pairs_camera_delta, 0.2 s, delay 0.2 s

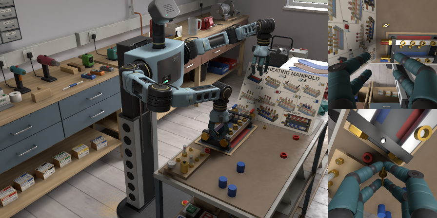R 244 119 1465, 1 89 46, 100 -1 -2, 0, tips 19 -5 130, 19 8 130, -19 7 130, -19 -7 130. L 476 -191 1609, 2 89 46, -60 38 -71, 41, tips 19 28 131, 19 -28 131, -19 -28 131, -19 28 131. Base. Camera 889, -2 -89 -46

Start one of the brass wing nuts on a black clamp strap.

R: position x=+1 y=-36 z=+48 rotation rx=+0.4 ry=-23.0 rz=-11.2 thumb thumb_x=+0 thumb_y=+25 thumb_z=-17 index index_x=+0 index_y=-38 index_z=-29 middle middle_x=+0 middle_y=-36 middle_z=-29 ring ring_x=+0 ring_y=+36 ring_z=-29 | L: position x=+0 y=+0 z=+0 thumb thumb_x=+0 thumb_y=-1 thumb_z=+1 index index_x=+0 index_y=+0 index_z=-1 middle middle_x=+0 middle_y=+0 middle_z=-1 ring ring_x=+0 ring_y=+0 ring_z=-1 | base forward=+0 left=+0 turn_left=+0.0
